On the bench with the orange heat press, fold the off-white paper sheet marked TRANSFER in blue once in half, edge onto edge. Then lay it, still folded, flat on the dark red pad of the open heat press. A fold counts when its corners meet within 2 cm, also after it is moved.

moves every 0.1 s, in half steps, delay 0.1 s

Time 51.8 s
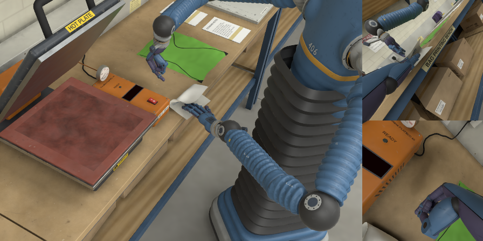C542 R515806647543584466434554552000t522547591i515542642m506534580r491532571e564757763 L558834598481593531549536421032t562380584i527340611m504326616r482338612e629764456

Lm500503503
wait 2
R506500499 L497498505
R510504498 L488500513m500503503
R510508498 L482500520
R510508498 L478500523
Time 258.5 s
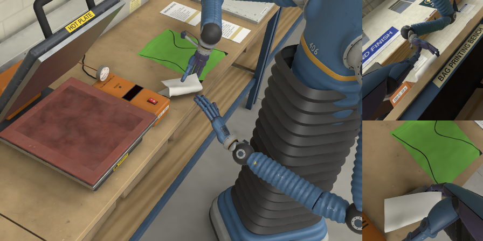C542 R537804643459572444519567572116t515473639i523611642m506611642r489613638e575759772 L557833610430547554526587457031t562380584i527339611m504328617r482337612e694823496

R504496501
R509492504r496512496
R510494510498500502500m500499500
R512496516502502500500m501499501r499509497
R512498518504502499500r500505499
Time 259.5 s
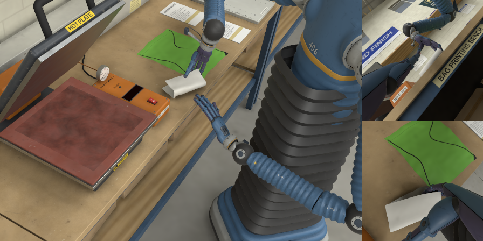C542 R541802650459574447521565573116t515473639i523611642m506611642r488619636e579755777 L557833610430547554526587457031t562380584i527339611m504328617r482337612e694823496

R509488523509502496500r502493501
R509486525509502496500r501495501
R508484527509502496500
R507484525509502496500
hold
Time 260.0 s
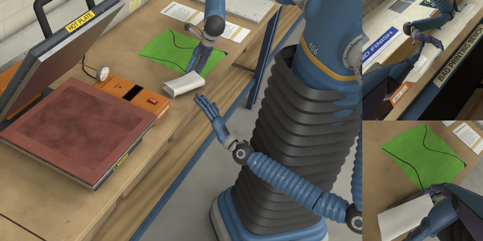C542 R543800657461580454524557578116t515473639i523611642m506611642r490612637e580751779 L557833610430547554526587457031t562380584i527339611m504328617r482337612e694823496

R504494501504500499500
R504496499502500500500
hold
hold
hold
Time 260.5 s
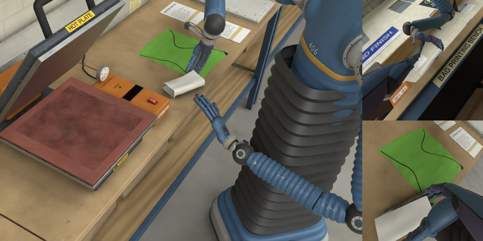C542 R543800658461580455525556579116t515473639i523611642m506611642r490612637e580751779 L557833610430547554526587457031t562380584i527339611m504328617r482337612e694823496

hold
R502498498
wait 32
R504498507507502494500
R505500515512502489500
R506496519516502487500
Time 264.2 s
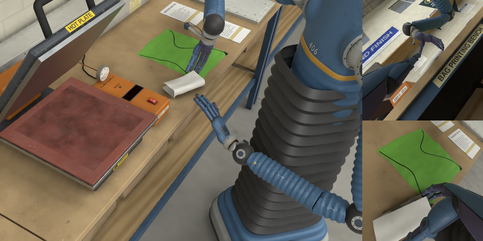C542 R544800660464584459528552581116t515473639i523611642m506611642r490612637e579751778 L557833610430547554526587457031t562380584i527339611m504328617r482337612e694823496

R504486520518498486500
R501466512510490490500e485478497
R495446507502484491500e488454509
R493436504498480492500e488440513
R492438502498480492500
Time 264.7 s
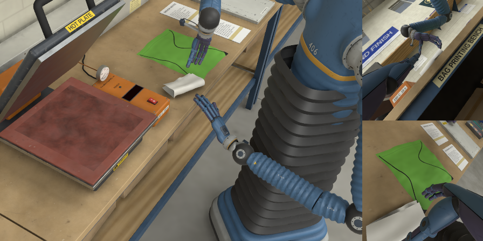C542 R543791663477589462524543587116t515473639i523611642m506611642r490612637e575743779 L557833610430547554526587457031t562380584i527339611m504328617r482337612e694823496

R496462501499488496500
hold
hold
R504496497
hold
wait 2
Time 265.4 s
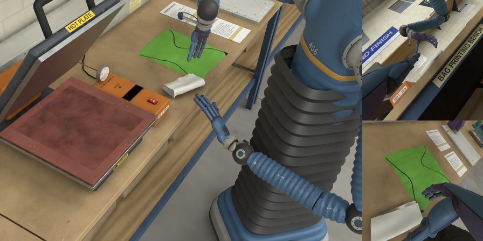C542 R543787663480590460520543588116t515473639i523611642m506611642r490612637e574740779 L557833610430547554526587457031t562380584i527339611m504328617r482337612e694823496

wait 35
Rt508505502i501504499m500501500
Rt539529504i501515495m500512500r499505499
Rt568567490i503535482m499532495r498515497
Rt563601466i503537479m498542489r496530491
Rt519612446i503531477m498541482r494537484
Rt483583455m499528482r494534479
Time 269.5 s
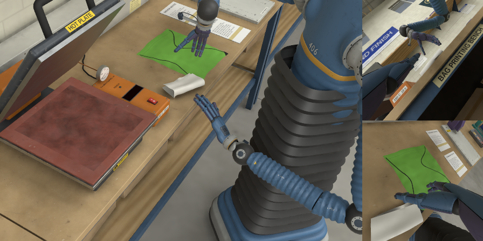C542 R543787663480590460520543588079t592555620i526649623m505649635r487635632e574740779 L557833610430547554526587457031t562380584i527339611m504328617r482337612e694823496

Rt473543476i501507492m500512490r497513490
Rt483513495i498497504m500501498r499505495
Rt494493507i491470524m499467520r500488510
Rt491474514i488423536m499402516r503436523
Rt480457513i491404526m501378477r507385494
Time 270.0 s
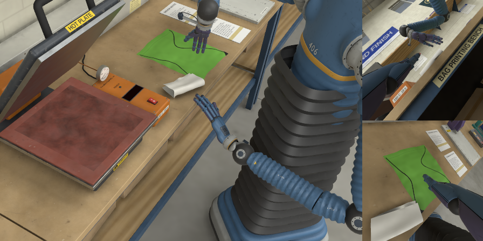C542 R543787663480590460520543588004t564608593i518627638m503627644r483639631e574740779 L557833610430547554526587457031t562380584i527339611m504328617r482337612e694823496

Rt465445502i497417505m503407440r508392445
Rt467456493i500463497m503462447r507441433
Rt477474493i500489497r502487458
Rt491491495i500495498
Rt496495498i500495498m500499497r500500496
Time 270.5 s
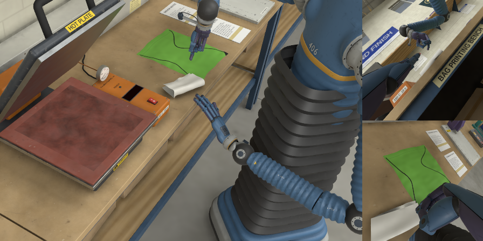C542 R543787663480590460520543588000t524551592i515549645m507534585r491531572e574740779 L557833610430547554526587457031t562380584i527339611m504328617r482337612e694823496

R494502501498490498500t498496498i500495498 L507486505496500493500
R481508506497474496500i501496498m500499497 L515472511488502480500
R473512508497466496500m500500498 L517464515482504471500
R471514508497464496500m500500498 L519464512479504468500
R471514508495462495500m500501498 L521466514479504468500e378422417
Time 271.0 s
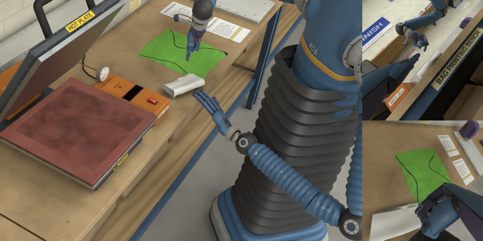C542 R538790665492589455502545589000t522547590i516542642m507534582r491531571e577738782 L560828613441565548540575447031t562380584i527339611m504328617r482337612e676812479

R471514508495462495500 L523466514479506468500e388432444
R471512508495464497500 L524466515481506467500e390438462
R473512508495464497500 L522464518481506467500
R471514506495464497500 L520464516479506470500
R470514504497464496500 L520464516479506470500
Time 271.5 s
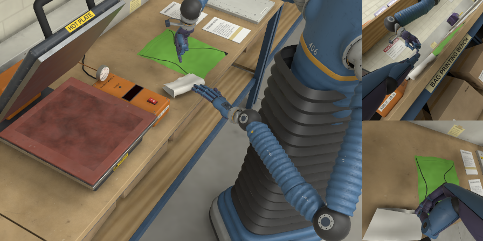C542 R532794667511587452477549584000t522547590i516542642m507534580r491531571e580736784 L566822616463585537554552434031t562380584i527339611m504328617r482337612e653798470

R472514504497462496500 L517474511485504477500
R472512504495462497500 L509486504493502487500
R473512506495464497500 L504494501499500496500
R472512504495464497500
R480510502498474498500
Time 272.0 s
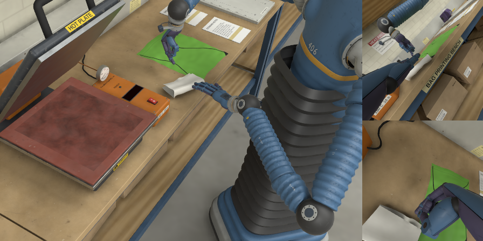C542 R524799669533584457450554567000t522547590i516542642m507534580r491531571e579737783 L569819617476593529559538429031t562380584i527339611m504328617r482337612e637791470

R492504502500488500500
hold
hold
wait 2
R502496498
hold
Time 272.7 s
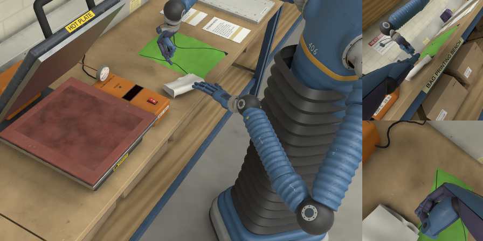C542 R523800669535584458446554565000t522547590i516542642m507534580r491531571e579738783 L569819618476592529559538429031t562380584i527339611m504328617r482337612e637791470

R504496497
R504496497
hold
hold
L478500505
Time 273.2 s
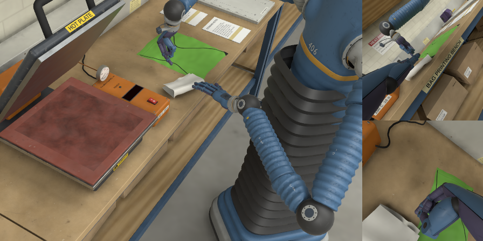C542 R523800669535584458446554565000t522547590i516542642m507534580r491531571e578738783 L569819618476592529559538429031t562380584i527339611m504328617r482337612e637791470

L453502510498500500500
L443504510498500498500
L449506509
L468508505500500498500
L488512502
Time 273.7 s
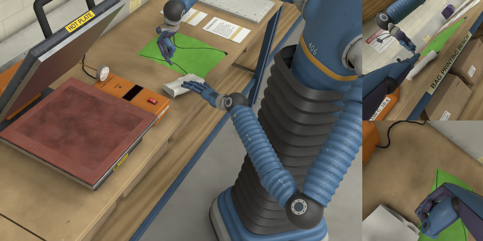C542 R522800669535584458446554565000t522547590i516542642m507534580r491531571e578738783 L557821620477593528560536428031t562380584i527339611m504328617r482337612e628789474

L500514500498500500500
L504514499
L504514499
L502514500
L502514500
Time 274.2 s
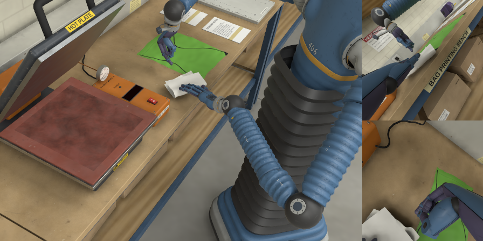C542 R523800669535584458446554565000t522547590i516542642m507534580r491531571e578738783 L557825620477593527560536428031t562380584i527339611m504328617r482337612e629791475

L502512498500500498500
L502506498
hold
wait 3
L502490500
L502482500
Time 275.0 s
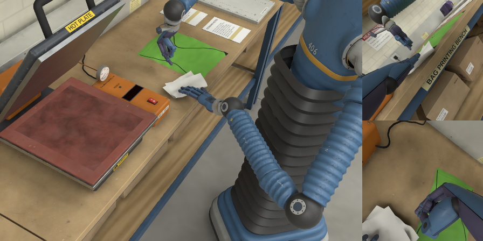C542 R523800669535584458446554565000t522547590i516542642m507534580r491531571e578738783 L557827620478594527560535428031t562380584i527339611m504328617r482337612e630791475

L502478500e487488499
L504480499e487488499
L504480497
L502480498
L500478500
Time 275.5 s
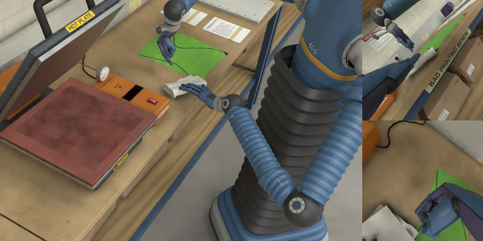C542 R523800669535584458446554565000t522547590i516542642m507534580r491531571e578738783 L557823620478594527560535428031t562380584i527339611m504328617r482337612e627789474

L502478500
hold
hold
hold
L524498515
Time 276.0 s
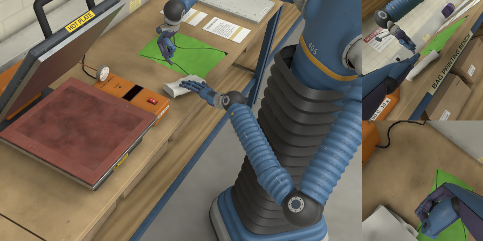C542 R523800669535584458446554565000t522547590i516542642m507534580r491531571e578738783 L557820620478594527560535428031t562380584i527339611m504328617r482337612e627788474

L548498533
L558498541
L557498539
L550504534e508532529
L540508526
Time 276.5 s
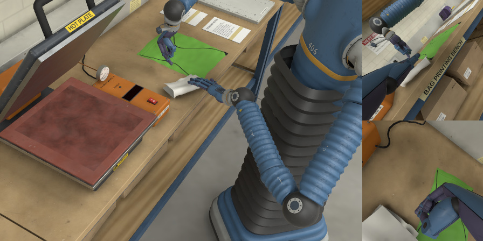C542 R523800669535584458446554565000t522547590i516542642m507534580r491531571e578738783 L568820629478594527560535428031t562380584i527339611m504328617r482337612e630797481

L524514515
L509516506
L500516502500498502500
L500514502
L501510504500498500500
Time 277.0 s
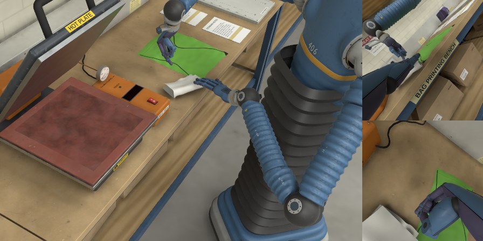C542 R523800669535584458446554565000t522547590i516542642m507534580r491531571e578738783 L572825632477594527560535428031t562380584i527339611m504328617r482337612e633801484

L499508504500496500500
L499508506
L499508504500498500500
L500504502500498500500
hold
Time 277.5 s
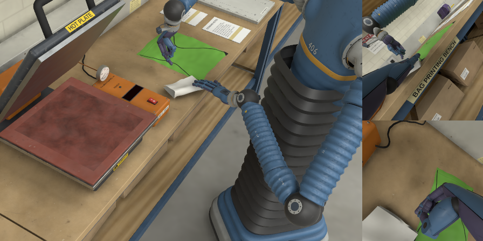C542 R523800669535584458446554565000t522547590i516542642m507534580r491531571e578738783 L571828634477594526562535430031t562380584i527339611m504328617r482337612e634804486

hold
hold
R516502468500500502500
R528510437503500504500
R535516421505500505500
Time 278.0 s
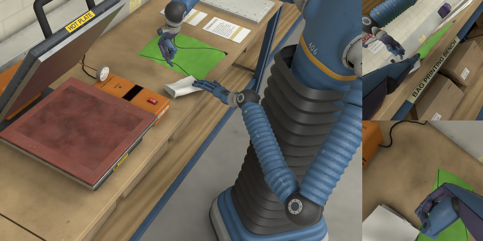C542 R525801663534585459446553565000t522547590i516542642m507534580r491531571e575741779 L572828634477594526562535430031t562380584i527339611m504328617r482337612e634804486

R532516428505500505500 L502498498
R524520448505500505500
R517524472505500505500
R510524488505500503500
R507520494e494506493
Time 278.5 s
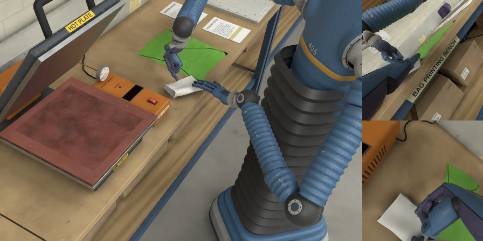C542 R530807651531588463444548567000t522547590i516542642m507534580r491531571e569749771 L571828633477594526562535430031t562380584i527339611m504328617r482337612e634804487

R504516497502500502500
R502514500
R502512500
R504512499
R504512497
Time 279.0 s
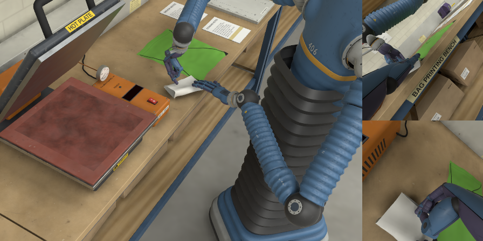C542 R530812651530588464443547568000t522547590i516542642m507534580r491531571e568750770 L571828633477594526562535430031t562380584i527339611m504328617r482337612e634804486

R504512497
R502512500
R502512500
R502506500
Ri499501501
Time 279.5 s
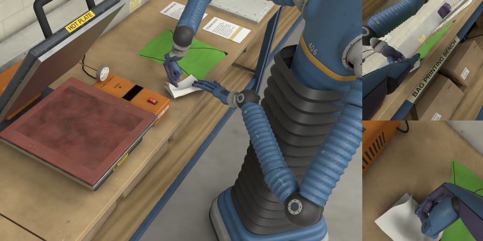C542 R530816651530588464443547568000t522547590i516540641m507534580r491531571e569752770 L571828633477594526562535430031t562380584i527339611m504328617r482337612e634804487

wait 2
R502494498i499503502
R502490498
R502486500i499503502
R504486499i499502501
R504490499
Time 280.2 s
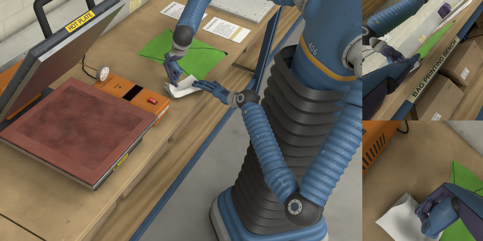C542 R530815651530588464443547568000t522547590i515543643m507534580r491531571e568751770 L571828633477594526562535430031t562380584i527339611m504328617r482337612e634804487

hold
Ri500499499
hold
hold
hold
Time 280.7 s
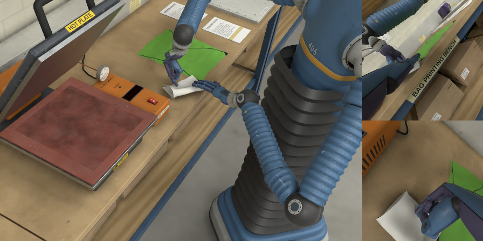C542 R530814651530588464443547568000t522547590i515542643m507534580r491531571e568751770 L571828633477594526562535430031t562380584i527339611m504328617r482337612e634804487

hold
hold
L502486498
L496476493500502500500
L484474481500504500500
L469478468500506500500e475454466
